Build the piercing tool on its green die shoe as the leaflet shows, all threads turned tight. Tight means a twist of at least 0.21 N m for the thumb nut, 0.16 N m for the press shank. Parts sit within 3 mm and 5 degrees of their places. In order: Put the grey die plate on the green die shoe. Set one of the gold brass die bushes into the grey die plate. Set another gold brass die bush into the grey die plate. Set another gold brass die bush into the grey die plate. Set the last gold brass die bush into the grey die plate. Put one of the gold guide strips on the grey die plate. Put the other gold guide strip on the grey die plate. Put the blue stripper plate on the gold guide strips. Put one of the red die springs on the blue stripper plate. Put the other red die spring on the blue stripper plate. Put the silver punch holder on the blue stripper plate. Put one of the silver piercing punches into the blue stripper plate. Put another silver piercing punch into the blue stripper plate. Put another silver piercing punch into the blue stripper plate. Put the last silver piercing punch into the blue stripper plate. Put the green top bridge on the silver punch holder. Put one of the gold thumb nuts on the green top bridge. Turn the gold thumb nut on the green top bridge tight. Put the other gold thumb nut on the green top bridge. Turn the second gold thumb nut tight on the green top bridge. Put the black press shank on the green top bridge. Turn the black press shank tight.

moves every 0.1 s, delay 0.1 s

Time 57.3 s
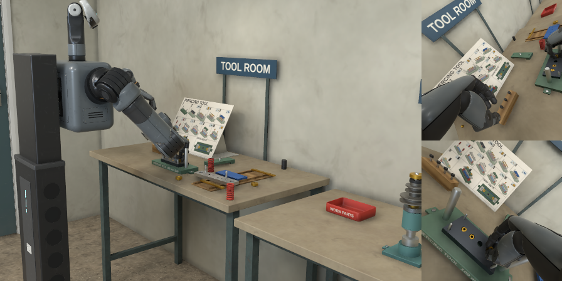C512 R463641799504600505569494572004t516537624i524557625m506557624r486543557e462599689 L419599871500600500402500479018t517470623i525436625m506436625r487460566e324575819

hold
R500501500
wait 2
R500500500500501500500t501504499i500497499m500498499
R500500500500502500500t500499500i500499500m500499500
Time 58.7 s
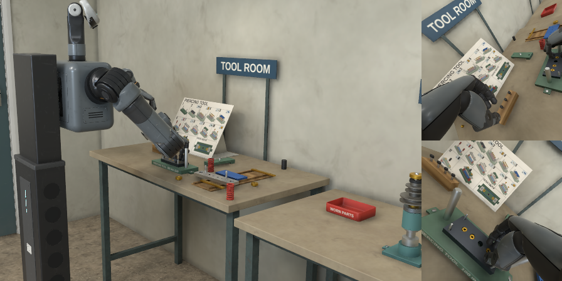C512 R463641799504600504569494572017t516531624i525564625m506564624r487541561e462599689 L419599871500600500402500479018t517470623i525436625m506436625r487460566e324575819

R500484499r500500504 L498486503500499500500
R502470498e509493501 L494479510500497500500
R505458495500499500500r500500501e513489500 L486482524500493499500
R509453490500497500500r500500501e514487496 L478490537500490499500
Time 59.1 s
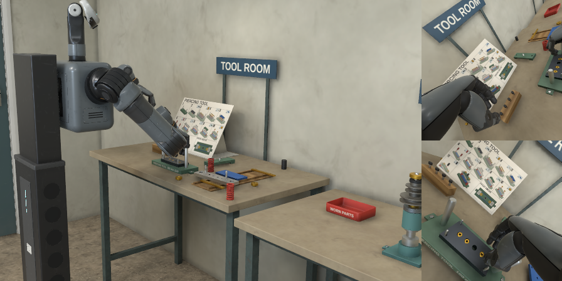C512 R463632798504600505569494572018t517529624i525564625m506564624r487540566e464598690 L417593874500600500403500476018t517470623i525435625m506436625r487460566e324573820

R515453484499496500500e516486489 L474497543501488499500
R522458478499495500500e518486482 L474500545501487498500
R528466472499493500500 L474500544501487498500
R533473468498492501500 L474499544502487499500
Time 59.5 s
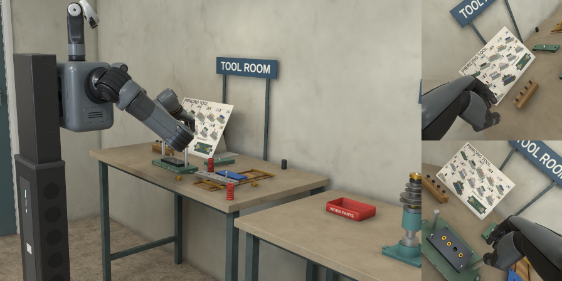C512 R471612790504600505564494577018t517529624i525564625m506564624r487540567e471592685 L405592893503600500409503459018t517470623i525435625m506436625r487460566e324570821

R535478465498492501500 L474499545502487499500
R536481464499492501500 L474501544501487499500
R536483464499491501500 L476507541501488499500
R536483464498491501500 L481512533501491500500
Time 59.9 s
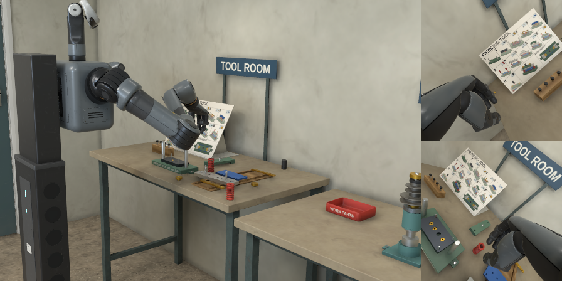C512 R487603775502600503554496584019t517529624i525564625m506564624r487540567e477586669 L394592913504600502419505442018t517470623i525435625m506436625r487460566e327567824

R536483464498492500500 L489516519501495500500
R536484464498492500500 L496516507
R535489465498492501500 L499512501501499500500
R530496470499493501500
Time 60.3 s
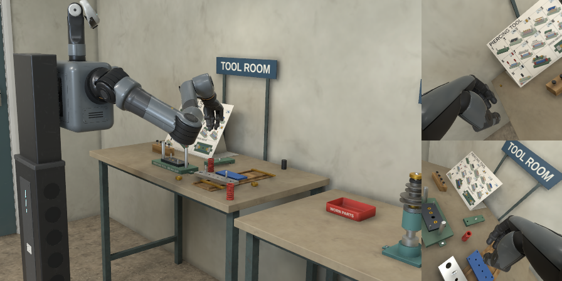C512 R503596759501600501542499591019t517529624i525564625m506564624r487540567e479579654 L390598920505600503423505437018t517470623i525435625m506436625r487460566e332567825

R517507483500496500500
R507514493499498500500 L500500500
R502511499
R501505500
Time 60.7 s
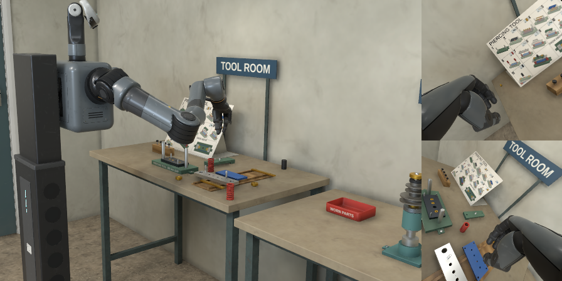C512 R509599752500600500537500593019t517529624i525564625m506564624r487540567e477576647 L390599920505600503423506436018t517470623i525435625m506436625r487460566e331567825

R500502500
hold
hold
hold
